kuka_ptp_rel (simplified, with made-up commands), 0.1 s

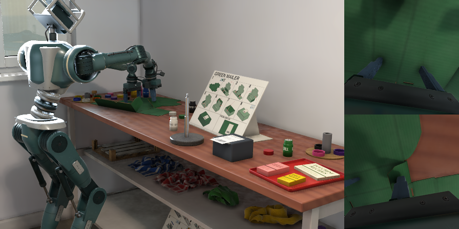R joints 97 10 -119 54 106 -66 36, 624 -107 48, 15 -2 -99, 8 -100 4, 0. L joints 85 3 -101 48 94 -79 -41, 581 34 15, 0 0 -100, -100 -8 0, 99. Torso joints 394. Base. Camera -1303 -2071 577, 71 67 -22, 69 -73 1

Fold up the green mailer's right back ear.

R: PTP_REL {A1 -0.99, A2 -0.62, A3 0.02, A4 -0.77, A5 -0.43, A6 0.48, A7 0.15}
L: GRIP(100.0)
